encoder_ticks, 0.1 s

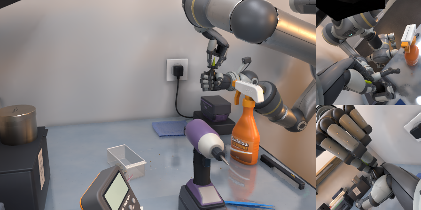R joints 57 -10 -47 109 -163 37 -95, 582 273 203, -9 100 3, 99 9 8, 15, tips 13 3 104, 17 32 58, 5 30 57, -7 27 54, -18 27 52. L joints -26 126 75 101 138 -98 -94, 578 214 244, 12 7 -99, 80 59 14, 8, tips 11 -24 106, 16 -45 106, 2 -44 107, -8 -34 53, -18 -33 48. Torso joints 118. Camera 229 1131 413, 50 -81 -30, -85 -52 0
2694,1932,1510,3290,193,2468,967,15,13,3,104,17,32,58,5,30,57,-7,27,54,-18,27,52,1750,3483,2902,3195,3619,928,973,8,11,-24,106,16,-45,106,2,-44,107,-8,-34,53,-18,-33,48,118

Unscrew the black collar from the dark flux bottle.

2691,1930,1509,3293,184,2471,966,17,13,4,104,17,34,54,5,32,51,-7,30,50,-17,28,50,1749,3484,2901,3193,3617,929,972,0,11,-33,105,19,-50,107,4,-47,106,-8,-34,54,-18,-33,48,118
